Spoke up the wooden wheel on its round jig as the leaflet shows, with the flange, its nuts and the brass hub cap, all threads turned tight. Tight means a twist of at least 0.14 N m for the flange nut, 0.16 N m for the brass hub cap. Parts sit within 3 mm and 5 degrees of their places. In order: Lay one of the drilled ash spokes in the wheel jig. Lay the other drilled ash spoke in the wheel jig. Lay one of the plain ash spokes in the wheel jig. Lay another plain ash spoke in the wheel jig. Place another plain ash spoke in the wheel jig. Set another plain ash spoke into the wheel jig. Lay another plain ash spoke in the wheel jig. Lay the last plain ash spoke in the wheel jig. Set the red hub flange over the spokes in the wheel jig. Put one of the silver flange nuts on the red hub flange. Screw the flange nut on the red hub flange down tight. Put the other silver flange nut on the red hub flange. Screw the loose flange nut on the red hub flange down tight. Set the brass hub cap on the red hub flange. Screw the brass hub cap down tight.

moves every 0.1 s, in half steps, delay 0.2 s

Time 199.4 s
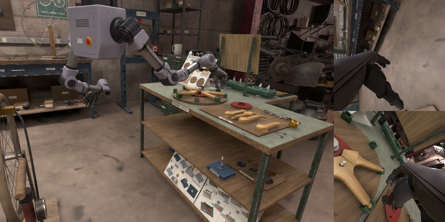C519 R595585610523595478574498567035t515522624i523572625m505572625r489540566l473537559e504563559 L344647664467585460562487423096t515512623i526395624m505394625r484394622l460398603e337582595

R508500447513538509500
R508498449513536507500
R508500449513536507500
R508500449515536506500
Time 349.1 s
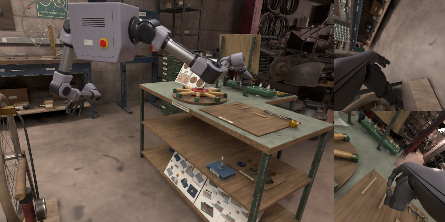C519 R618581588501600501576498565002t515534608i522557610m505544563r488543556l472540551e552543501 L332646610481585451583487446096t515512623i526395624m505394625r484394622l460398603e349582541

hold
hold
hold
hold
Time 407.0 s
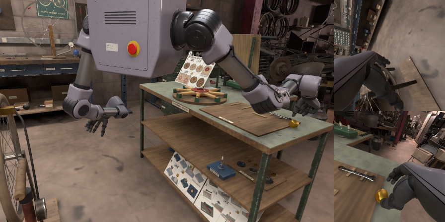C519 R673594507485594531589499546052t515513625i523580625m505580625r489540566l473537560e591556434 L398647538474585455574487434096t515512623i526395624m505394625r484394622l460398603e402582469

R502514500502492502500
R502506500
R500502500
hold
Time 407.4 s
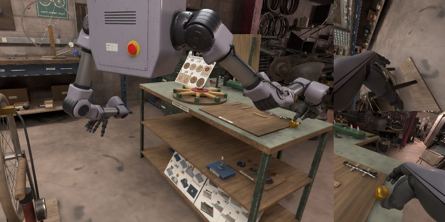C519 R674598506480592533584499555052t515513625i523580625m505580625r489540566l473537560e593553435 L398647538474585455574487434096t515512623i526395624m505394625r484394622l460398603e402582469

hold
hold
hold
R496514504502498500500
R493528509
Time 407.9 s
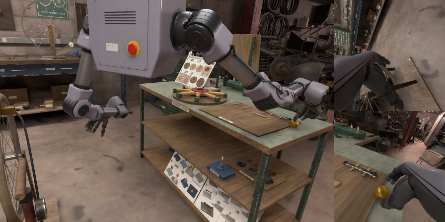C519 R674598506480592533584499554052t515513625i523580625m505580625r489540566l473537560e593553435 L398647538474585455574487434096t515512623i526395624m505394625r484394622l460398603e402582469

R491536511
R493532511502500500500
R497520506
R498508502
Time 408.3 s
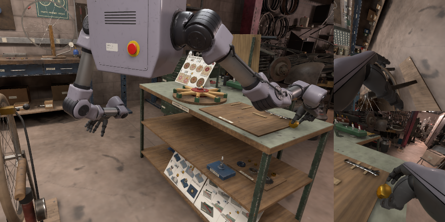C519 R673603508480592533583498555052t515513625i523580625m505580625r489540566l473537560e592554437 L398647538474585455574487434096t515512623i526395624m505394625r484394622l460398603e402582469

hold
Rt500502500i500498500m500498500
Rt500505500i500495500m500495500
Rt500505500m500495500
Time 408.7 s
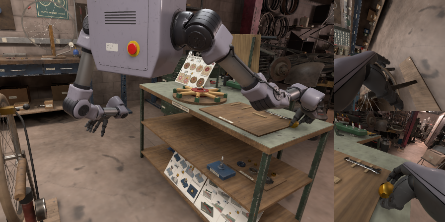C519 R672605509480592534583498555052t515513625i523580625m505580625r489540566l473537560e591554438 L398647538474585455574487434096t515512623i526395624m505394625r484394622l460398603e402582469

Rt500505500i500495500m500495500
Rt500504500i500495500m500495500
Rt500504500m500495500
Rt500504500i500496500m500495500
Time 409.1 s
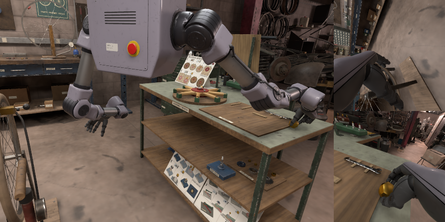C519 R672606509480592534583498555041t515519625i523574625m505575625r489540566l473537560e591554438 L398647538474585455574487434096t515512623i526395624m505394625r484394622l460398603e402582469

Rt500501500i500499500m500499500
Rt500507498i500497499m500497498r500500499l500500499
Rr500500498l500500498
Rt501508499i500496500m500495499
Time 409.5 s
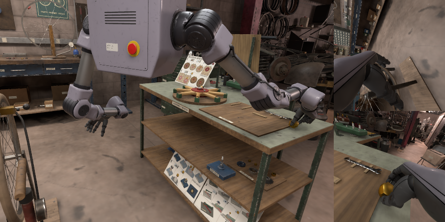C519 R672605509480592534583498555036t515521625i523572625m505572626r489540566l473537560e591554438 L398647538474585455574487434096t515512623i526395624m505394625r484394622l460398603e402582469

Rt501508499i500495500r500500498l500501498
Rt501509499i500494499m500494499r500500498
Rt501510498i500494499m500493498r500501498l500501498
Rt501512498i499493499m500493498r500501498
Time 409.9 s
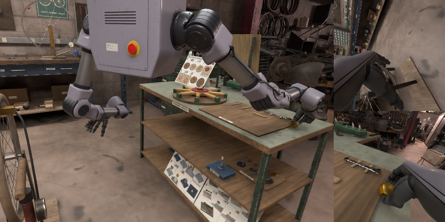C519 R672605509480592534583498555034t515523624i523571626m505571625r489540563l473538557e591554438 L398647538474585455574487434096t515512623i526395624m505394625r484394622l460398603e402582469

R500498500t501513498m500492498
R500484500t501514497i499492498r500500499l500500499
R500466500t501516496i499491498m500491497r500500499
R500440500t501518496i499491498m500490497
R502420500t502519495i499491498r500500499l500500499
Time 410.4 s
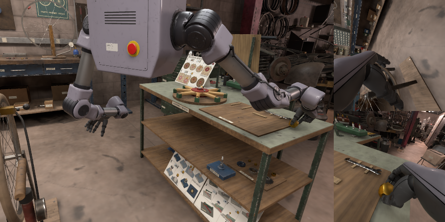C519 R672603509480592534583498555033t515523625i523570625m505570626r489541561l473539555e591554438 L398647538474585455574487434096t515512623i526395624m505394625r484394622l460398603e402582469

R502410500t502520495i499490498m500489497r500500499
R502416500t503522494m500489496
R500434500i499489497m500488496r500501499
R500456500t503524494i499488497l500501499
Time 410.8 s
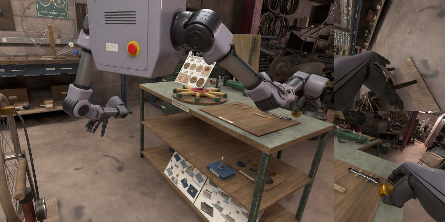C519 R672588508480592534583498555032t514523624i522570626m505570626r488541560l473539554e593553434 L398647538474585455574487434096t515512623i526395624m505394625r484394622l460398603e402582469

R500478500t503524493m500487495r500501499
Rt503526493i499487497m500486495r500500499
Rt503527492l500500499
hold
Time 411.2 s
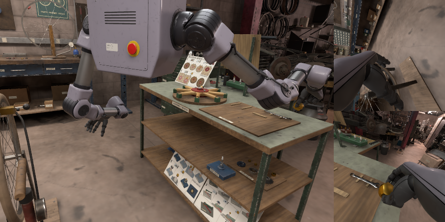C519 R672580508480592534583498555032t515523624i522569626m505570626r488542559l472539553e595550432 L398647538474585455574487434096t515512623i526395624m505394625r484394622l460398603e402582469

Rt503529491i499486496m500485494r500500499 B501501500
Rt504530490i499485495 B504504503
Rt504531489m500484493 B510511508
B517519515
Rt504533488i499484495m500482493r500501499l500501499 B524528521
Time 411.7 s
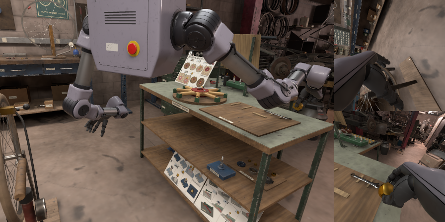C519 R672580510480592534583498556032t514523624i522569625m505570626r488542558l472539553e595550433 L397647538474585454574487434096t515512623i526395624m505394625r484394622l460398603e402582469

B528536526
Rt505534488i499482495r500501498 B531545531
B533551535
B536555538
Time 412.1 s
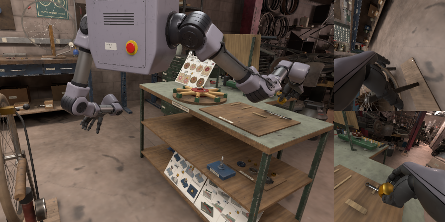C519 R661580538478592532579498561031t514524624i522569625m505570626r488543557l472540552e590550453 L385647549477585453578487439096t515512623i526395624m505394625r484394622l460398603e395582478

R498500502 B539556539
B542555539
B545555540
B544552539
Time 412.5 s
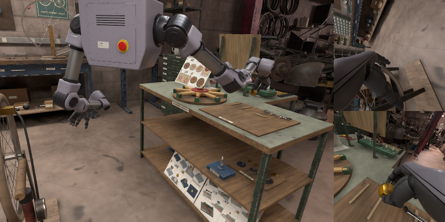C519 R636580582474592530572498569031t515524624i522569625m505570626r488543556l472540552e576550489 L361647563482585451584487448096t515512623i526395624m505394625r484394622l460398603e380582493

B542550537
B538545534
B533539529
B528532524
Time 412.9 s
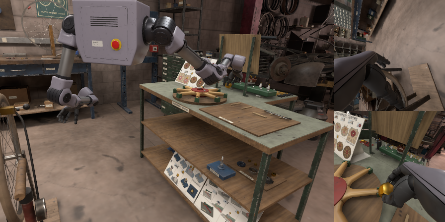C519 R609580626471592527564498577031t515524624i522569625m505570626r488543556l472540552e559550527 L337647577488585449590487457096t515512623i526395624m505394625r484394622l460398603e363582509

B522525519
B516517514
B508509508
hold
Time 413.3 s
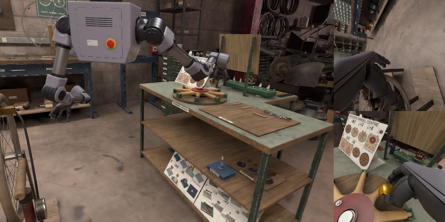C519 R590580651469592525559498581031t515524624i522569625m505570626r488543556l472540552e546550551 L323647583491585449592487463096t515512623i526395624m505394625r484394622l460398603e352582518

hold
hold
hold
hold
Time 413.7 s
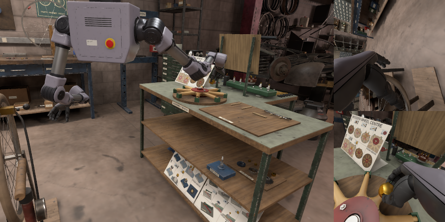C519 R589580653469592524558498581031t515524624i522569625m505570626r488543556l472540552e544550555 L322647583492585448593487464096t515512623i526395624m505394625r484394622l460398603e350582520

Rm500481492l500500499
hold
hold
hold
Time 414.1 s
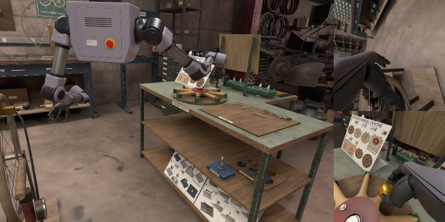C519 R589580653469592525558498581031t515524624i522569625m505570626r488543556l472540551e544550554 L321647583492585448593487464096t515512623i526395624m505394625r484394622l460398603e350582520

R498494500500494498500
R496490498498484496500
R492488497498476496500
R485490496495468494500
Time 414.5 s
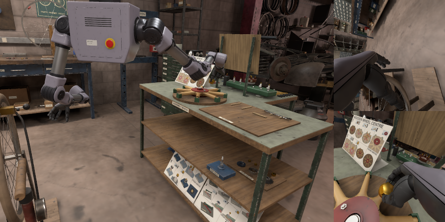C519 R588579653469592524556497583031t515524624i522569625m505570626r488543556l472540551e544550555 L321647583492585448593487464096t515512623i526395624m505394625r484394622l460398603e350582520

R481492496495464493500
R479496496497462492500
R479498496497462492500
R481500494497462492500
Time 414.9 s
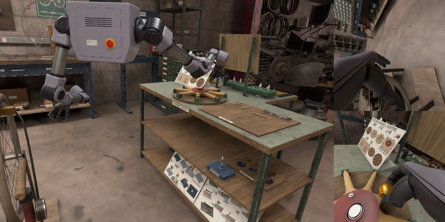C519 R585578652469594514536498593031t515524624i522569625m505570626r488543556l472540551e545547557 L321647583492585448593487464096t515512623i526395624m505394625r484394622l460398603e350582520

R481498494497462490500
R481498494499462490500
R479498496499462492500
R479498496499462492500
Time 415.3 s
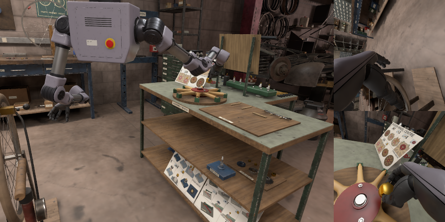C519 R581578650473596504509498600031t515524624i522569625m505570626r488543556l472540551e545545560 L321647583492585448593487464096t515512623i526395624m505394625r484394622l460398603e350582520

R481498496501462492500
R483498494501462492500
R483500492501462492500
R481498494501464492500
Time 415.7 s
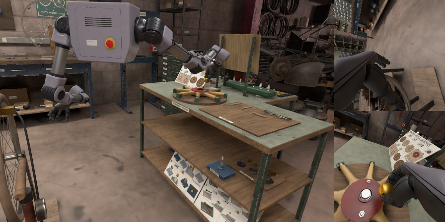C519 R577578649479598498481498598031t515524624i522569625m505570626r488543556l472540551e544542564 L321647583492585448593487464096t515512623i526395624m505394625r484394622l460398603e350582520

R479500494503462492500
R479498494503462492500
R481498492503464492500
R481498492503464492500
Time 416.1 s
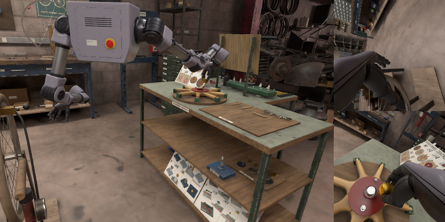C519 R574578648486599495455499590031t515524624i522569625m505570626r488543556l472540551e542540568 L321647583492585448593487464096t515512623i526395624m505394625r484394622l460398603e350582520

R479500492505462493500
R479500492505462493500
R479502492505462493500
R479504492505462493500
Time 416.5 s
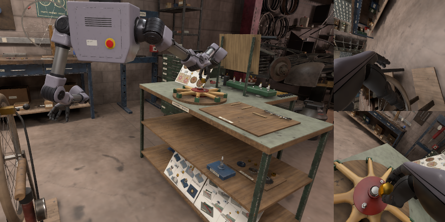C519 R570578646494600496433499575031t515524624i522569625m505570626r488543556l472540551e541540570 L321647583492585448593487464096t515512623i526395624m505394625r484394622l460398603e350582520

R481508492506464495500
R483512492506468495500
R487520495504478498500
R494526497502488500500
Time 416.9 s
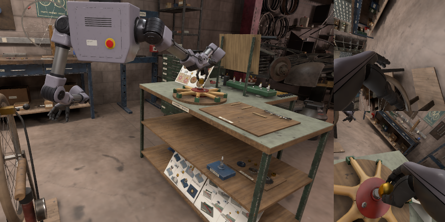C519 R566579644499600499416500555031t515524624i522569625m505570626r488543556l472540551e539540572 L321647583492585448593487464096t515512623i526395624m505394625r484394622l460398603e350582520

R498520498
R500508500
hold
hold
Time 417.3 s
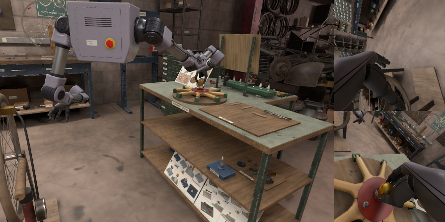C519 R564584644500600500412499548031t515524624i522569625m505570626r488543556l472540551e538541573 L321647583492585448593487464096t515512623i526395624m505394625r484394622l460398603e350582520

R500500500
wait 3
R500506500
R500514500
R500518500
R500518500t506534488
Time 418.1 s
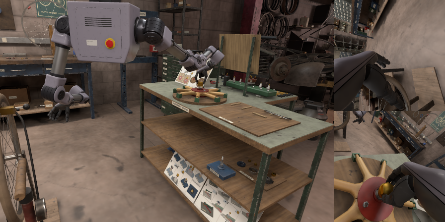C519 R565584644500600500412500548031t515524624i522569625m505570626r488543556l472540551e538541573 L321647583492585448593487464096t515512623i526395624m505394625r484394622l460398603e350582520

R500516500
R500516500
hold
hold
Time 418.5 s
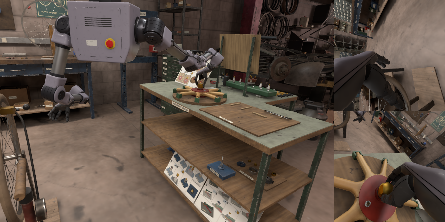C519 R564588644499600500412499548031t516524624i522569625m505570626r488543556l472540551e537541573 L321647583492585448593487464096t515512623i526395624m505394625r484394622l460398603e350582520

hold
R502502500500538498500
R502504500500576498500
R500502496500598500500t502534488
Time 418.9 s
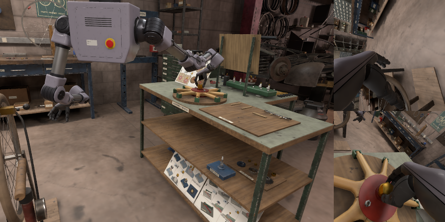C519 R565589644500600500413500550031t517523625i522569625m505569626r488543556l472540551e537541574 L321647583492585448593487464096t515512623i526395624m505394625r484394622l460398603e350582520

R500502498500608502500
R500504498500608500500
R498504498502610500500
R498504500502610500500
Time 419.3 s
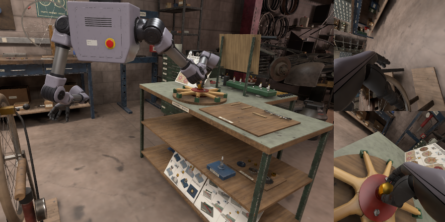C519 R565589644500600500466500594031t516523625i522569625m505570626r488543556l472540551e540555554 L322647583492585448593487464096t515512623i526395624m505394625r484394622l460398603e350582520

R498502500500610500500
R498502500500610500500
R498502500500610500500
R498502500500610498500
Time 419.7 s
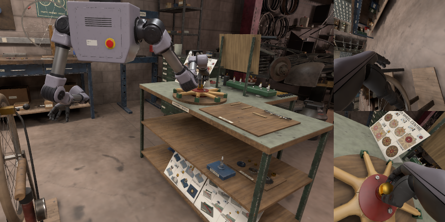C519 R565589644500600500542500591031t516523625i522569625m505570626r488543556l472540551e531566548 L322647583492585448593487464096t515512623i526395624m505394625r484394622l460398603e350582520

R498502502500610498500
R498502502500612500500
R500502502498612500500
R500502502498610500500
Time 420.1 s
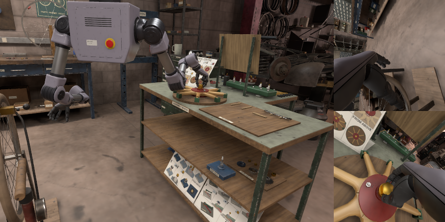C519 R565589644501600501594499534031t515523625i522569625m505570626r488543556l472540551e515570561 L321647583491585448593488464096t515512623i526395624m505394625r484394622l460398603e350582520

R498502502498610498500
R498502502500578498500
R498502502500538498500
R498502500500510500500
